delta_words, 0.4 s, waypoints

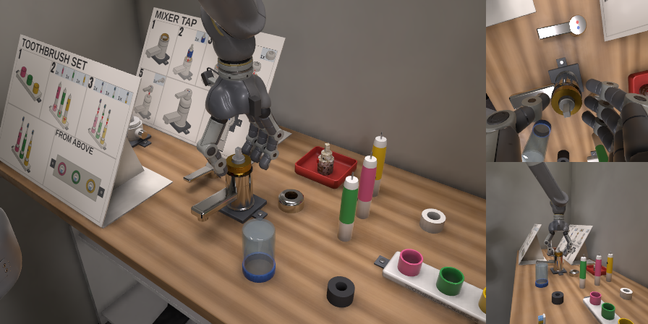R -20 498 747, 0 100 0, 83 0 56, 56, tips 0 -40 176, 30 38 178, 0 39 178, -30 38 178. Base. Camera 616, -1 56 83, 100 2 0

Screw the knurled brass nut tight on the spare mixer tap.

R left 1 away 1 ccw 48 open 1t500499500i500500500m500500500r500500500
